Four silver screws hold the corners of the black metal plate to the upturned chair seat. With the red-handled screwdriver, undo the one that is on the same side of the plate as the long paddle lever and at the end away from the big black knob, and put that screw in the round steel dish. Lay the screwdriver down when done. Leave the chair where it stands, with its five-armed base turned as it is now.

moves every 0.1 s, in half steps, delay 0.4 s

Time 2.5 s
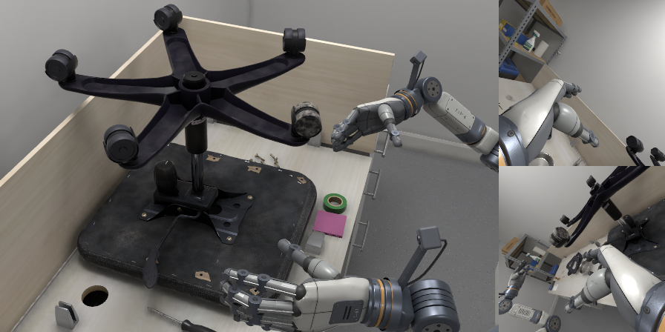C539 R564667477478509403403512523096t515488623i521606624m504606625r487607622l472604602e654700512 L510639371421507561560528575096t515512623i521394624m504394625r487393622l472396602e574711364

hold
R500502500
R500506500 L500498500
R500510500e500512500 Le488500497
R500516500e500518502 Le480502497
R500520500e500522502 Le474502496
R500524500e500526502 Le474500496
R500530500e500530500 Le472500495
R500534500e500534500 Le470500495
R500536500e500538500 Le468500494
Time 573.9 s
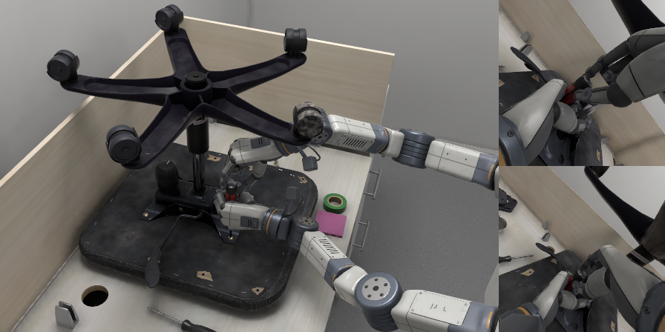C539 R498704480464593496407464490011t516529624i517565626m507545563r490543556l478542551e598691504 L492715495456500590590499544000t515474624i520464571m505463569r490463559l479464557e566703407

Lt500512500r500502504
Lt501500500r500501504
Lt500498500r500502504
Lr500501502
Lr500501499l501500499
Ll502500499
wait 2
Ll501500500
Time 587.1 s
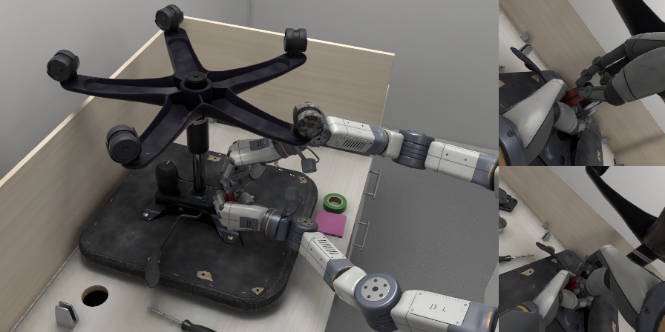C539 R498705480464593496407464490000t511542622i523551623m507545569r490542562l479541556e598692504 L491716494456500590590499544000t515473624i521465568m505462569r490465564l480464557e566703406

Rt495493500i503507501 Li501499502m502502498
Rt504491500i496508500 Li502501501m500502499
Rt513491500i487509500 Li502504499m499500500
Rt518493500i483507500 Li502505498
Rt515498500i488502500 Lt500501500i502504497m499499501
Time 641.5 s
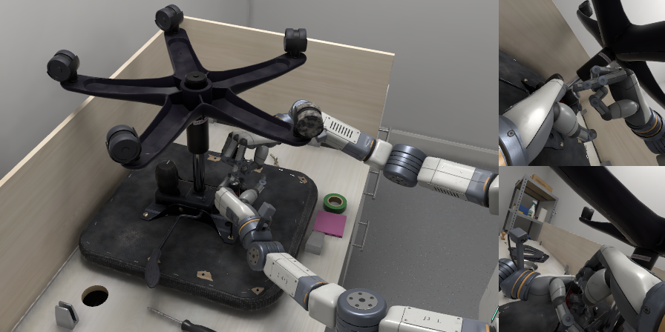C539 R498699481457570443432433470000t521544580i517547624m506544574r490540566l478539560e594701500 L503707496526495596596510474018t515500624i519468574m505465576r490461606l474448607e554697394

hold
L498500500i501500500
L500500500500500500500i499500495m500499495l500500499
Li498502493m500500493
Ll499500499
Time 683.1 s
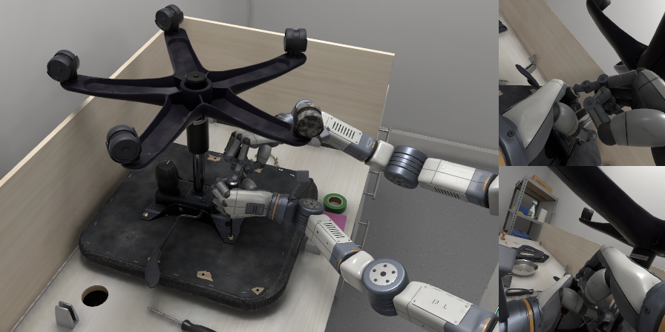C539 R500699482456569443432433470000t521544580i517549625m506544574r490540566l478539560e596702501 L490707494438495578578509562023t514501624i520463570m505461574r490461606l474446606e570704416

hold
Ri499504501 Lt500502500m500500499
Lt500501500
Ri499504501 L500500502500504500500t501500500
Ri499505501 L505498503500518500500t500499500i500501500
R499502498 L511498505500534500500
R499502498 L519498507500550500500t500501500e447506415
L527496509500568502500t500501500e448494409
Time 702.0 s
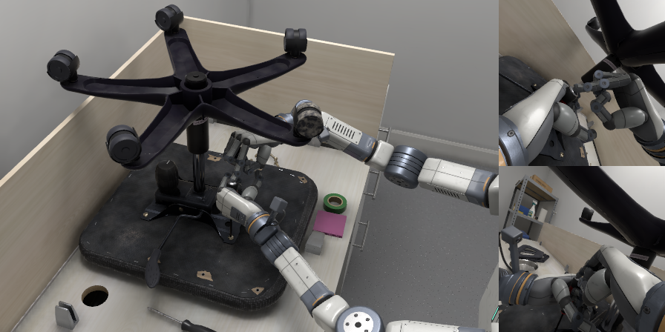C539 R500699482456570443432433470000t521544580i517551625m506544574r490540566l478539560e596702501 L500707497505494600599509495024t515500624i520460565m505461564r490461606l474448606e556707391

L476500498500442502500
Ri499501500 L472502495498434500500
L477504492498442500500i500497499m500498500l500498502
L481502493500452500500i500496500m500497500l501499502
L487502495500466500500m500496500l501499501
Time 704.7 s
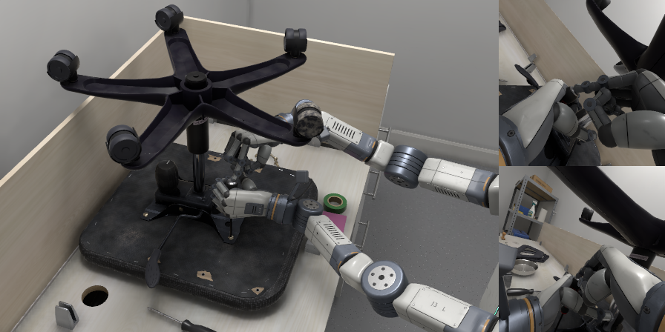C539 R500699482456570443432433470000t521544580i517550625m506544574r490540566l478539560e596702501 L490707495439495579579509561022t515501624i520464572m506463572r490461606l474447607e570705416

L524500504500556502500t500499500i502502503
L516500502500538500500i502504501
L512500501500528500500t500502500i502505497
L510500500500526500500i502503495e495500486
Ri499505501 L508502500498522500500t500499500i501502493e496498491
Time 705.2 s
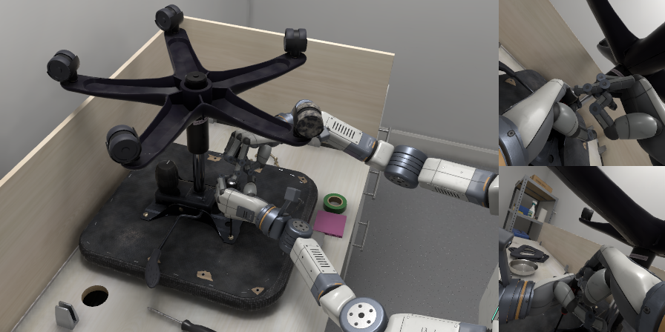C539 R500699482456570443432433470000t521544580i517549625m506544574r490540566l478539560e596702501 L496706497481494598598510520023t515500624i519461576m506463572r490461606l474447607e559708397

L506504501498512500500t500499500i499500495
Ri499506501 Li498498497
Lt500501500i498495501
Ri499506501 Li498495502
Lt500499500i499496504
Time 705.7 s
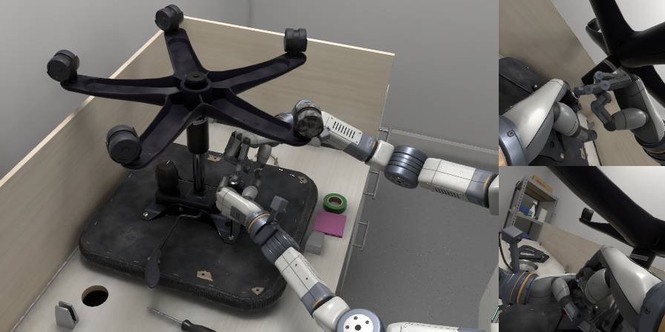C539 R500699482456570443432433470000t521544580i517549625m506544574r490540566l478539560e596702501 L500706497506495600599509495021t515500625i521466570m506463572r490461606l474447607e556708391

L500500500500500500500t500499500i500498497m500500494
Ri499506501
Lt500502500m500500494
Ri499505501 Lt500501500m500499494
Lt500500499m499499494
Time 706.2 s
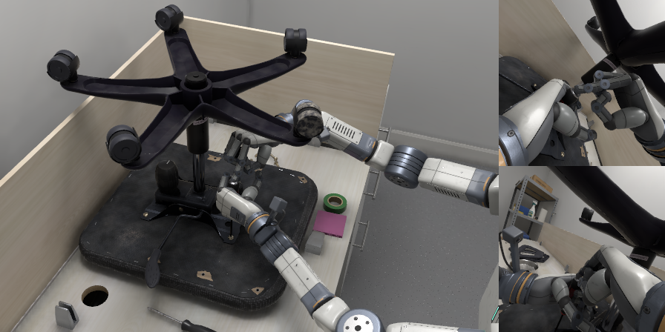C539 R500699482456570443432433470000t521544580i517550625m506544574r490540566l478539560e596702501 L500707497506495600599509495023t515500625i519460573m506463572r490461606l474447607e556708391

Lt500499500m499499494
Lt500503500
Lt500502500
hold
Ri499504500
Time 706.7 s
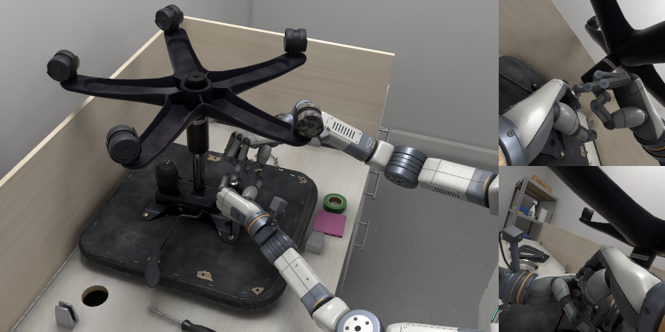C539 R500699482456570443432433470000t521544580i517551625m506544574r490540566l478539560e596702501 L501707497506495600599509495023t515500624i519461570m505463567r490461606l474447607e556708391

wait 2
L494500501500488500500
L489500502500478500500
Ri499503500 L487502501500474500500
L485502501500470500500
L478502499500450500500
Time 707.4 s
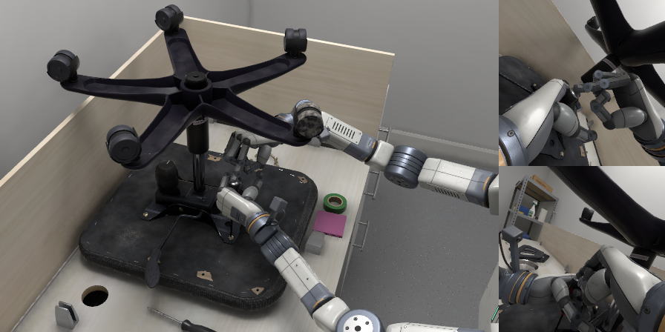C539 R500699482456570443432433470000t521544580i517551625m506544574r490540566l478539560e596702501 L500707497505495600599509496025t515502624i519461569m505464566r490461606l474447607e557709391

L472504497498434500500
L475504494498438500500
L481504493498450500500
L485504494500460500500
L491504496500476500500
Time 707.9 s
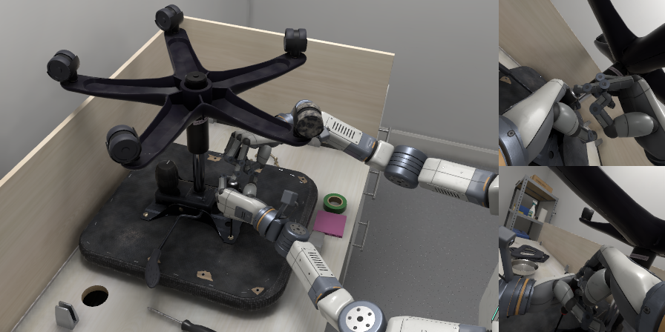C539 R500699482456570443432433470000t521544580i517551625m506544574r490540566l478539560e596702501 L495706496471494595595509530024t515502624i519461569m505465565r490461606l474447607e561708401

hold
hold
hold
Lt500499500i500502503m500501505
L500504500502500500500t499502500m500500507
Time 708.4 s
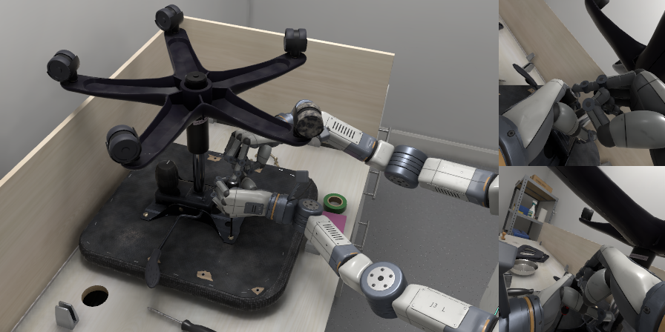C539 R500699482456570443432433470000t521544580i517550625m506544574r490540566l478539560e596702501 L489707495439495579578510561024t515502624i519461569m505465565r490461606l474447607e570705416

Lt499501500i500501504m500499508
Ri499503500 Lt500499500i500501503m501499507
Lt501497500i500502502m500501504
Lm500502501
Lt500502500i500502500m500501499
Lt499502500
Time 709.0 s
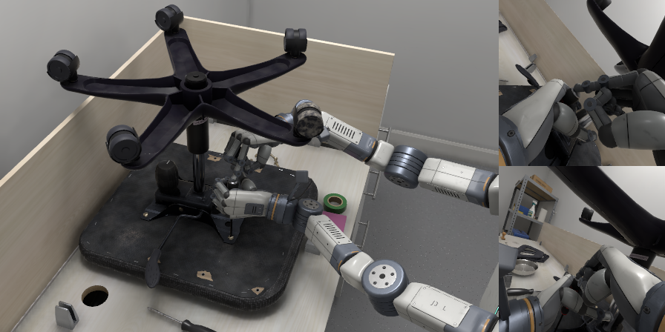C539 R500699482456570443432433470000t521544580i517550625m506544574r490540566l478539560e596702501 L489707494438495579578509562024t514503624i519463572m505465571r490461606l474447607e571705416

Lt500499500i501501500m500499499
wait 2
Lt500501500
L500500500500502500500t500501500
L505498503500516500500t499500500
L511498507500532500500t500499500e454514435
L517498506500548500500e446510417
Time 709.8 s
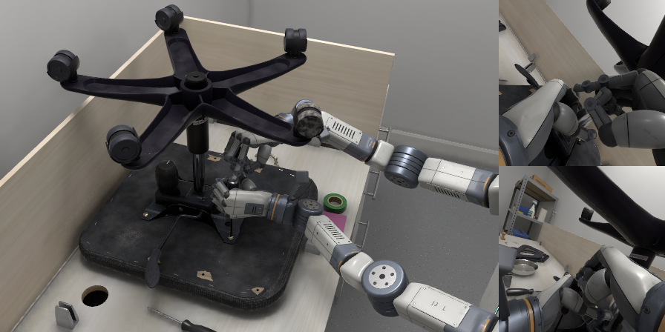C539 R500699482456570443432433470000t521544580i517550625m506544574r490540566l478539560e596702501 L489707494439495579578509561019t515500624i520465574m505465574r490461606l474447607e571705416

L525498508500566502500e450504410
L526500504500564500500t500501500e462500427
L518500500500546500500t500501500
L513500499500532500500t500499500
L510500500500526500500t500499500i499501499e496502485
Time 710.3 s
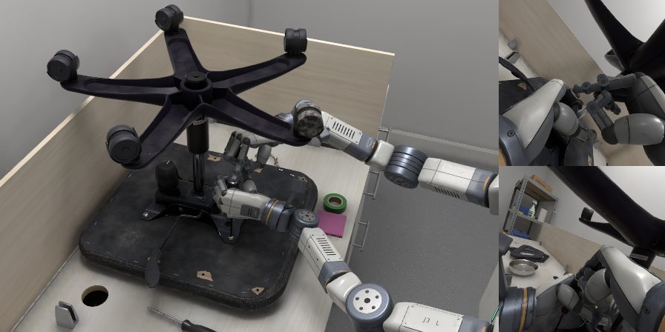C539 R500699482456570443432433470000t521544580i517550625m506544574r490540566l478539560e596702501 L494706497470495595595510531019t515500624i520465574m505465574r490461606l474447607e560708399

L509502498500524500500e497500489
L506502499500516500500t500501500i499502499
Lt500501500
L500502500500502500500t500500499
Lt500499500i501499500
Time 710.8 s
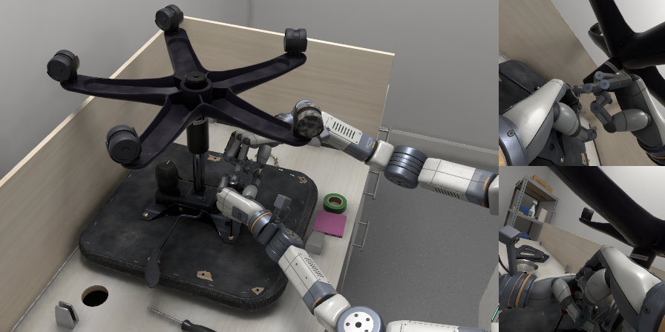C539 R500699482456570443432433470000t521544580i517550625m506544574r490540566l478539560e596702501 L499706497500495600600509500019t515500625i520466574m505465574r490461606l474447607e557708392

Li502497501
Ri499504500 Lt500501500i501497499m500499496
Li500497498m500499494
Lt500501500i499499497
Lt500499500i499499496m500498496
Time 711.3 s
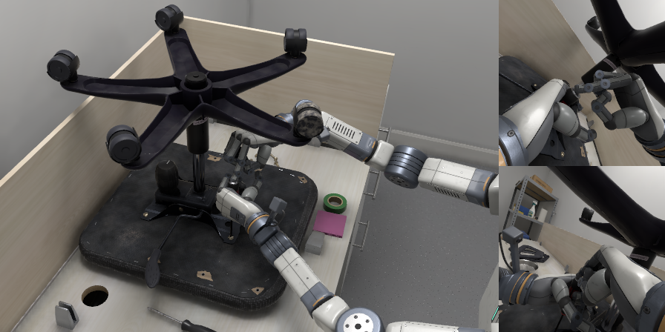C539 R500699482456570443432433470000t521544580i517550625m506544574r490540566l478539560e596702501 L500707497506495600599509495018t515500624i519467573m505465574r490461606l474447607e556708391

Lt500499500i499500494m500498496
Li500500494
Lt500501500i500499495m501498497
Li501498497
L498500500t499500500i502497499m501497498
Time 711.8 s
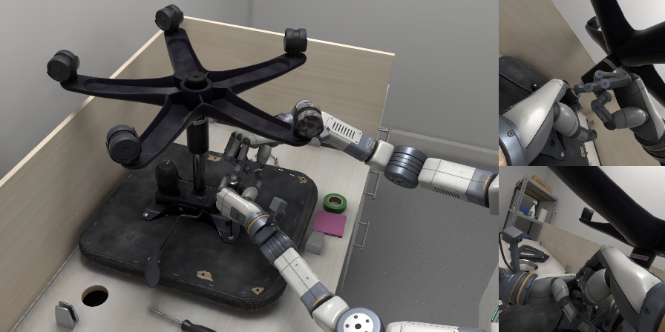C539 R500699482456570443432433470000t521544580i517551625m506544574r490540566l478539560e596702501 L500707497506495600599509495022t515500624i519463570m505463567r490461606l474447607e556708391

Lt500499500i502496501m500497499
Li501495501m499496499l501501499
Ri500502500 Lt500501500i500495502
Ri500501500 Li500496500m498497499
Lt500501500i499497498m499497498l501501499
Lt500499500i499499495m499498497
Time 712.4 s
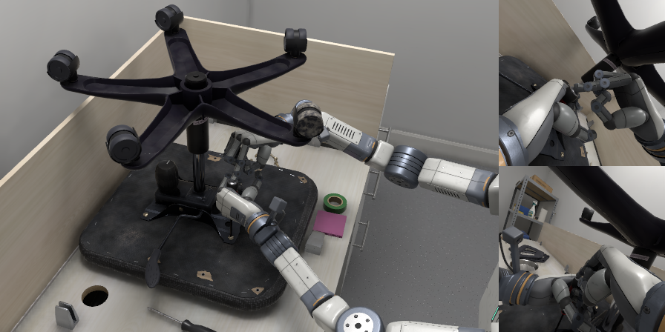C539 R500699482456570443432433470000t521544580i517552626m506544574r490540566l478539560e596702501 L500707497506495600599509495024t515500624i521461566m506462565r490461606l474447607e556708392

Ri500500499
L496498499500492500500
L492498500500480500500
L490500500500474502500
L487500501500470502500
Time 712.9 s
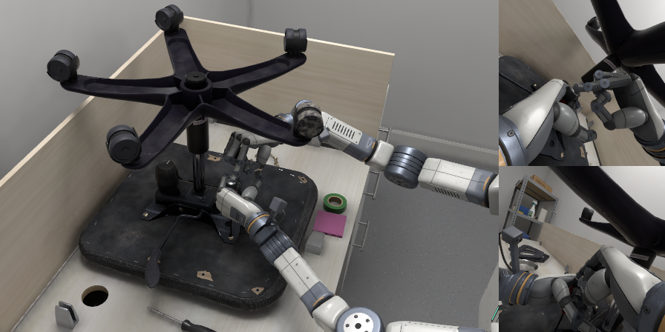C539 R500699482456570443432433470000t521544580i517552626m506544574r490540566l478539560e596702501 L500707497505494600599509495027t515501624i520458566m505460566r490461606l474449606e556708392

L480500499500452500500
L472502495498434500500
L475504494498438500500
L481504493498450500500
L485502494498460500500
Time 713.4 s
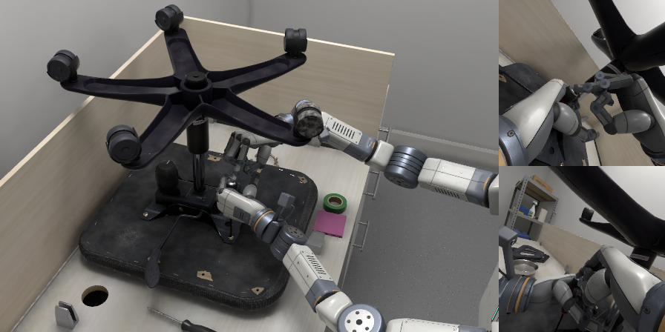C539 R500699482456570443432433470000t521544580i517550625m506544574r490540566l478539560e596702501 L497707497487494599599509513025t515499624i520459565m504460565r490461606l474449606e557708394

L491502496500476500500
hold
hold
Ri499503500
Lt500503500i500502503m500501505l500498502
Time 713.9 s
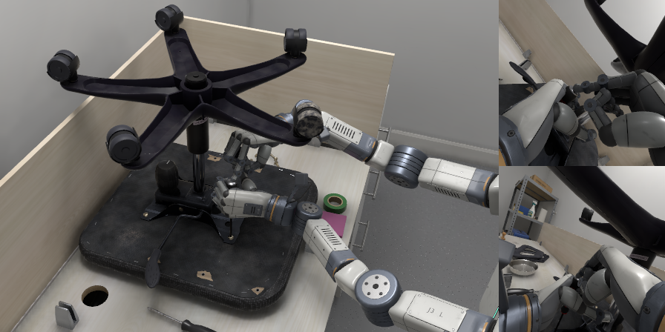C539 R500699482456570443432433470000t521544580i517549625m506544574r490540566l478539560e596702501 L490707495440495580579509560024t515499624i520459565m504460565r490461606l474449606e570705416

Ri499503500 Lt500503500m500500507l500499502
Ri499504500 Lt500501500i500501504m501499507
Lt500498500i500501504m501499507l500500501
Li500502503m501501505l501500500
Lt500502500m500503502l501500499
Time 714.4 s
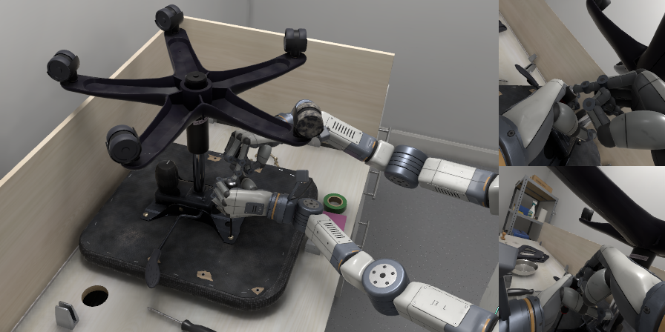C539 R500699482456570443432433470000t521544580i517549625m506544574r490540566l478539560e596702501 L489707494438495579578509562025t515500624i520460565m504461566r490461606l474448606e571705416

Lt500502500i499503501m499504500l500497499
Lt500500499i499504500m499503498
Ri499504500 Lt500498500l500500499
R499502498 Li499503501l501502500
Ri499505501 Lt500501500i499502503m500500499
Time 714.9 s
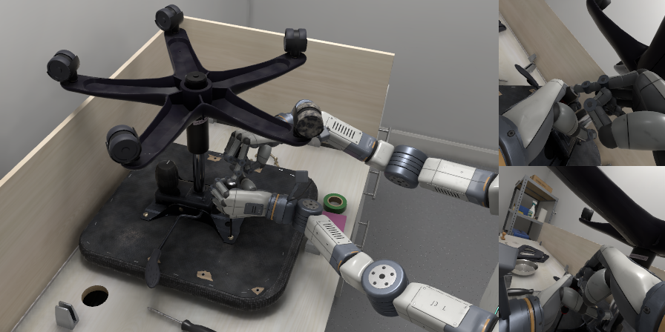C539 R500699482456570443432433470000t521544580i517550625m506544574r490540566l478539560e596702501 L489707494439495579578509561023t515500625i520463571m505462576r490461606l474447608e571705416

Li500500505
Lt500499500i501498504
L502500500500502500500i501496502
L505500503500516500500i501496500
L511498507500532500500i501497498
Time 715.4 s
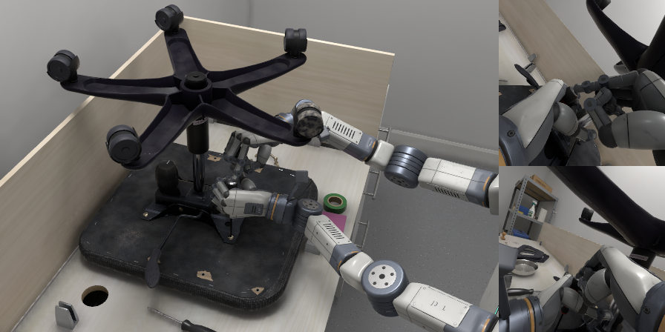C539 R500699482456570443432433470000t521544580i517550625m506544574r490540566l478539560e596702501 L489707494439495579578509561019t515501624i518468574m504465573r490461606l474447607e571705416

L517498506500548500500i500500497l501501499e448512417
L525498506501564502500t500501500i500502498e450502410
L526500504500564502500t500501500i499504497l501500500
R500504500 L520502503500546500500i498505498
L514500501500532500500i498505498
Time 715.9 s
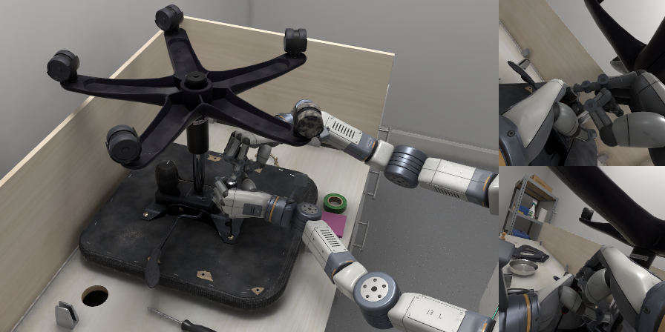C539 R500699482456570443432433470000t521544580i517551625m506544574r490540566l478539560e596702501 L491707495449495586585509551021t515500624i520463576m504465573r490461606l474447607e565707409

L512500501500526500500t500499500
R498502500 L506502499500520500500t500501500i500500501e496500491
L504500501t500501500i501496502
R498504500 Lt500499500i502495502
L500500500t500499500i502495502
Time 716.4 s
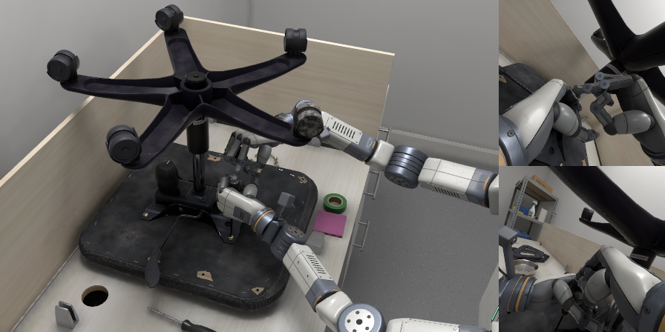C539 R500699482456570443432433470000t521544580i517550625m506544574r490540566l478539560e596702501 L499706497495494600599510505019t515501624i518469573m504465573r490461606l474447607e557709392

R498502500 L500500500500500500500i502495501
Li502497499m501499497
Li501500495m501499495
Li500501493m501499495
Li499501493m501499495
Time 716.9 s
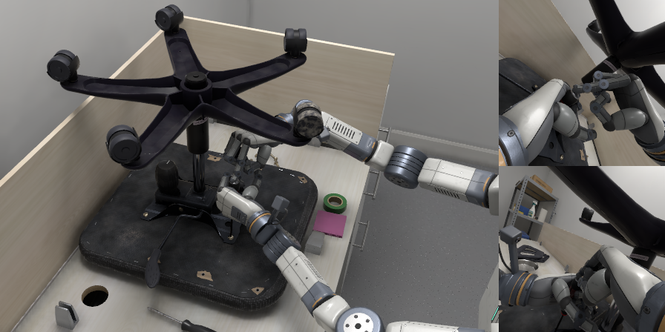C539 R500699482456570443432433470000t521544580i517551625m506544574r490540566l478539560e596703501 L500706497502494600600510498020t515500625i519464575m504465573r490461606l474447607e556708392

Ri499503500 Li498500493m501499494
Lt500503500i497500493m500499494
Lt500502500
Lt500499500i498499495
Li500498497m500497499
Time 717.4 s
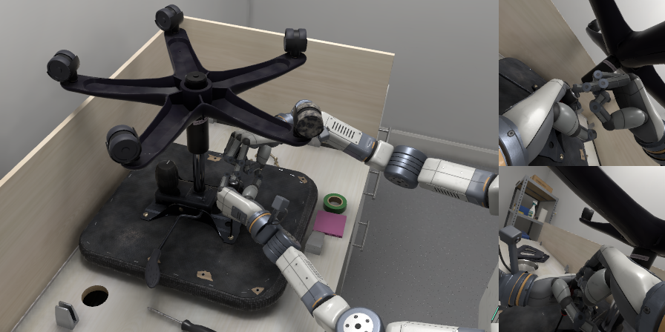C539 R500699482457570443432433470000t521544580i517551625m506544574r490540566l478539560e595702501 L500706497503494600600509498022t515500625i521462570m506464569r490461606l474447607e556708392

hold
hold
L494500501500486500500
L488502499500472500500
Ri500502500 L482504500500458500500
L474504498500440500500
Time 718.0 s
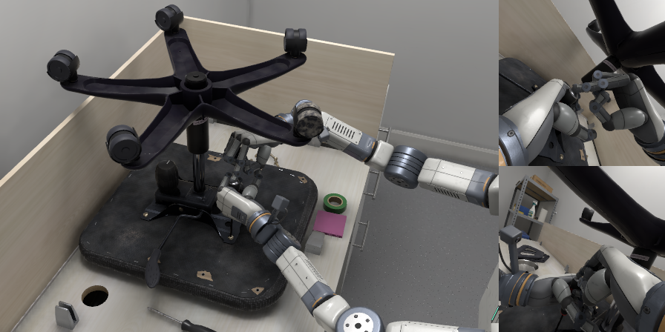C539 R500699482456570443432433470000t521544580i517551625m506544574r490540566l478539560e595702501 L500706497502494600600509498020t515499625i519463567m505464566r490461606l474447607e556708392

L470504495500432500500
L477506492500442498500
R500504500i499502500 L482506491500454498500
Ri499502500 L487506493500466500500
L495504497500482500500
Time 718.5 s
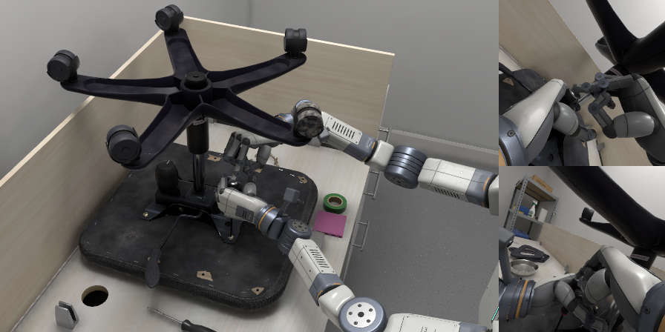C539 R500699482456570443432433470000t521544580i517551625m506544574r490540566l478539560e595702501 L495706497472494596595510528021t515499625i519463567m506464566r490461606l474447607e559707398

R498502500
hold
R498504500
Li500502503m500501505
Lm500500507
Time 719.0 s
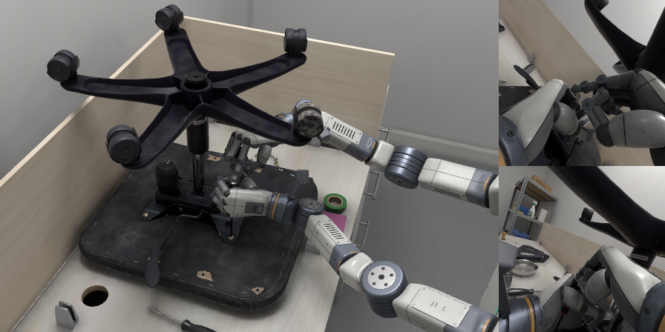C539 R500699482456570443432433470000t521544580i517550625m506544574r490540566l478539560e596703501 L490706495439496579578510561021t515499625i519463567m506464566r490461606l474447607e570705415

Ri499503500 Lt500502500i500501504m500499508
Ri499504500 L500502502i500501504m500500506
Lt500500499i500501504m500502503
Lt500499500m500502500
Li501501502m500501498
R500502498 Lt500501500
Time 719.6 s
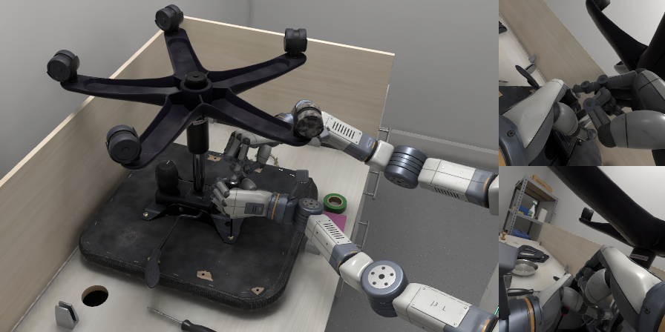C539 R500699482456570443432433470000t521544580i517550625m506544574r490540566l478539560e595702501 L489707494438496579578509562021t515500625i519465570m506464574r490461606l474447607e570705416

Li501500500
Lt500499500
R498504500 Lt500499500
hold
R499502498i499504500
L501500502500508500500t500501500
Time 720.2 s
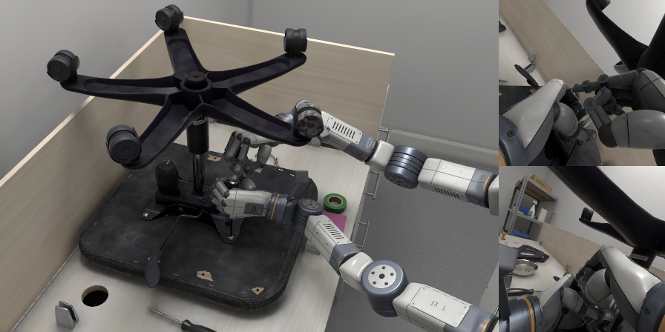C539 R500699482456570443432433470000t521544580i517550625m506544574r490540566l478539560e596702501 L489707494439495579578509561019t515500624i520466574m506465574r490461606l474447607e570705416

L507498506502524500500t500501500
L513498505502536500500t500501500e452510428
L521498505500554500500t500499500
L527500507500568502500t500499500
L524500504500558502500
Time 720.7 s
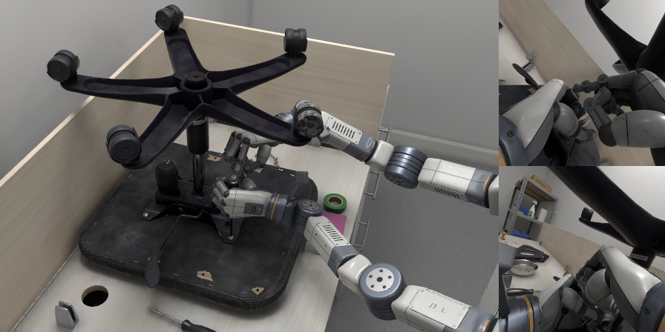C539 R500699482456570443432433470000t521544580i517550625m506544574r490540566l478539560e595702501 L490707495443495582581509558019t515500624i520466574m506465574r490461606l474447607e569705414

L516502500498542500500t500501500i500500501
L513500499500532500500t500501500e491498477
Ri499504501 L511500498500528500500t500501500i499499501e493498486
L508502500498520500500t500499500e496498493
Ri499505501 Li499499500
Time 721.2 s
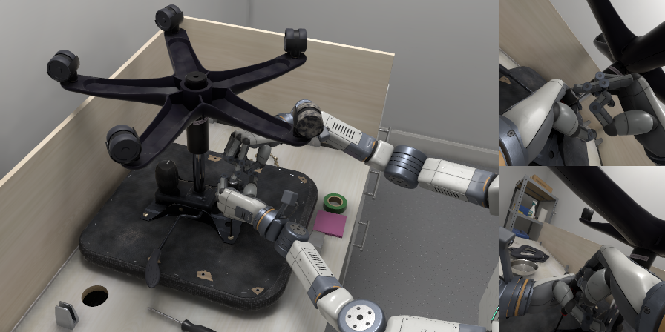C539 R500699482456570443432433470000t521544580i517550625m506544574r490540566l478539560e595702501 L497706497487494599599510513018t515499625i520466574m506465574r490461606l474447607e557707395

Ri499504500 L500500500500502500500i500500499
R500502500i499503500 Lt500501500i501501498
Lt500501500i502501498
Li502502498
Li501499496m500499495
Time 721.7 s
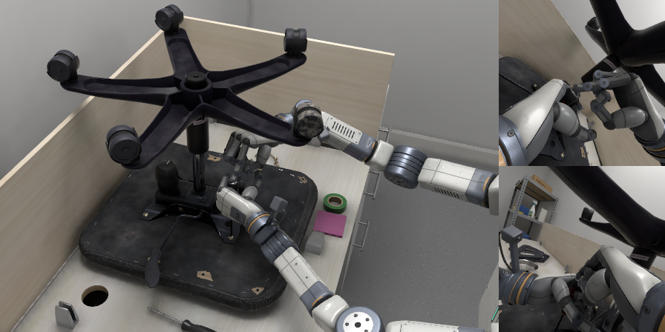C539 R500699482456570443432433470000t521544580i517551626m506544574r490540566l478539560e595702501 L500707497505495600599509495019t515499625i519465575m506465574r490461606l474447607e556707391

Lt500499500i499499496
Lt500499500m500499495
Lt500501500m500498496
Ri499503500 Lt500501500
Lt500500499m500498497
Lt500499500m500498497
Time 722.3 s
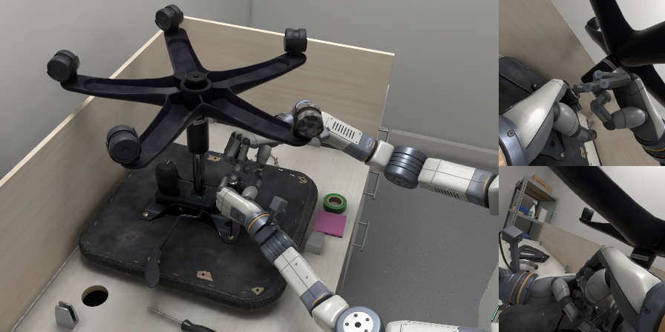C539 R500699482456570443432433470000t521544580i517551625m506544574r490540566l478539560e596702501 L500706497505495600599509495020t515500625i521465570m506465570r490461606l474447607e556707391

Lm500498497
Ri500501500 Lt500501500m499497498
hold
Lt500500499l500501500
Lt500499500m500497499
Lm501497498l500501499
L496500499502494500500
L492500498502482500500m501497498
L490500500500474500500l501499500e506508510
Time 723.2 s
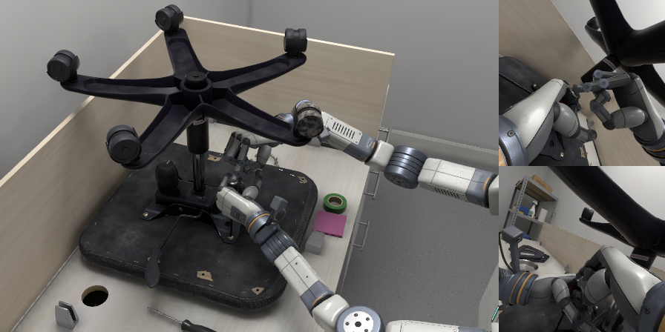C539 R500699482456570443432433470000t521544580i517551625m506544574r490540566l478539560e595702501 L500706497505495600599509496021t515500624i520465569m505462566r490461606l474448607e556707391

L487502501498468500500l502498501
L480502499500450500500
Ri499501500 L472502495500434502500
L475504494498438500500
L481504493500450500500
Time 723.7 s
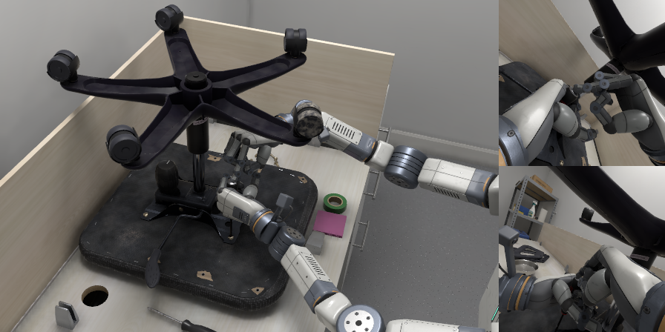C539 R500699482456570443432433470000t521544580i517551625m506544574r490540566l478539560e595703501 L498706497491494599599509510021t515499624i520465569m506462565r490461606l474448606e557708393

Ri499502500 L485502492500460500500
L491502496500476500500
Ri499503500
hold
hold
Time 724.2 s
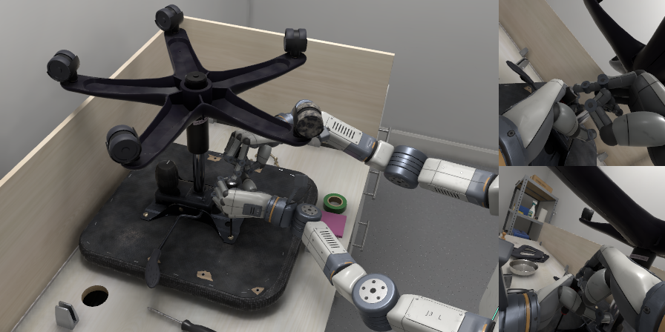C539 R500698482456570443432433470000t521544580i517549625m506544574r490540566l478539560e595702501 L490707495441495581580509559021t515499624i520465569m506461565r490461606l475447607e568706413

Ri499504500 Li500502503m500501505l500501500
Lm500500507l500502499
Li500501503m500499507
Li500501504m500499508
Ri499504500 Lm500500505
Li499502503m500503502l501499501
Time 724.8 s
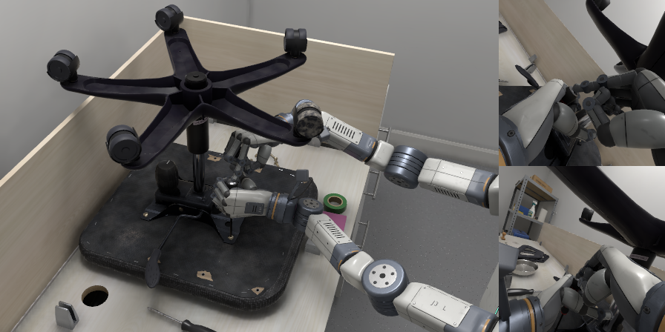C539 R500698482456570443432433470000t521544580i517549625m506544574r490540566l478539560e595702501 L489707494438496578578509562020t515499624i520465570m506462566r490461606l474447607e571705416

Li499501500m500504499
Li499500497
Ri499504501 Li500499495m500502498
Ri499505501
Ri499506501 Li501499496
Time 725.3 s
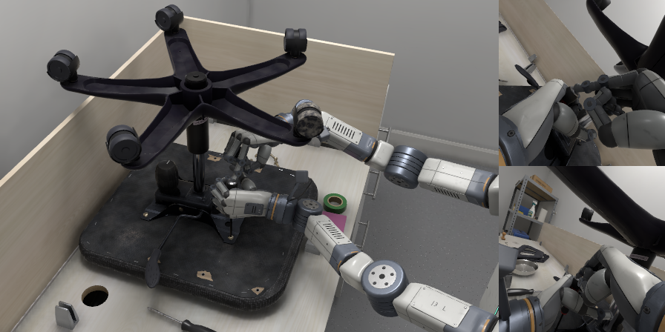C539 R500699482456570443432433470000t521544580i517550625m506544574r490540566l478539560e595702501 L489707494438495579578509562019t515500624i520468576m506462576r490461606l474448607e570705416

Ri499505501 Li502499499
L502500500500502500500i502499501
L505500503500516500500i501500504
L511498507500532500500i499500505
L517498506500548500500i498501504e448510417
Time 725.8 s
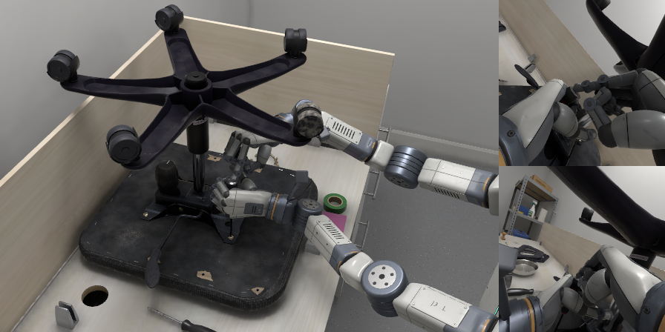C539 R500699482456570443432433470000t521544580i517551625m506544574r490540566l478539560e595703501 L489707494439495579578509562018t515499624i519467570m506466574r490461606l474448607e570705416

L525498506501564502500i497501503e448500409
Ri499504500 L526498504500564500500i497502500e463498425
L520502503498548500500i498502496e482502454
L516500502500534500500i500501493e492502475
L512502501500526500500i502501493e496502485
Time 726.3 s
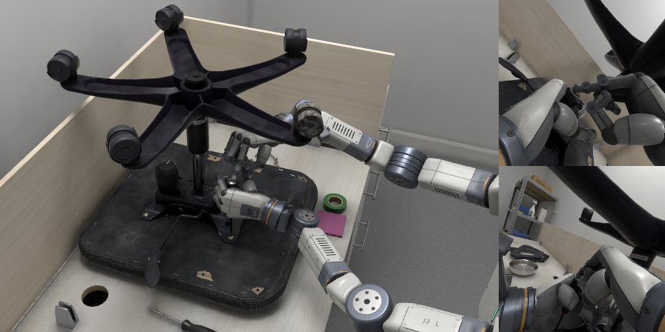C539 R500699482456570443432433470000t521544580i517551625m506544574r490540566l478539560e596702501 L493706496463495593592509537018t515499624i519467576m506466574r490461606l474448607e562708404

Ri499504501 L508502500500520500500i503500495e498502491
Li503499498
Li503497502
Ri499502500 Li501497505
L500500500500500500500i499495502m499499495
